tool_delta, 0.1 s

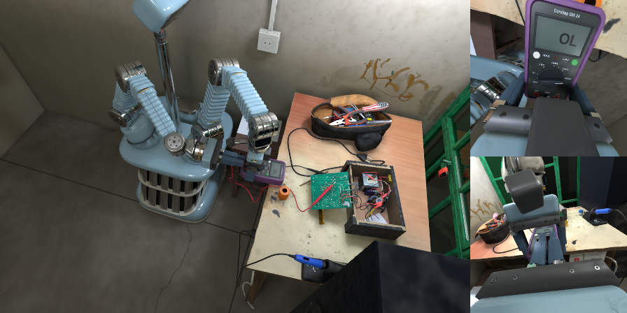R 49 836 572, 97 9 -21, -21 1 -98, 8. L 91 888 584, -7 100 2, -21 0 -98, 85. Camera 1729, 3 82 58, 100 -4 0

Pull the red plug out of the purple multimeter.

R500500473500500500492 L505496498500501499490
